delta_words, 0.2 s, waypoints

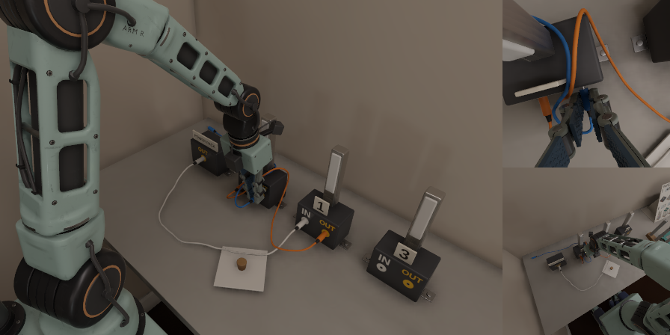R 15 585 642, 14 98 15, 74 0 -68, 11. Camera 643, 1 62 79, 100 -1 0

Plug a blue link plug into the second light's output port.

R right 5 away 6 tipaway 0 close 11
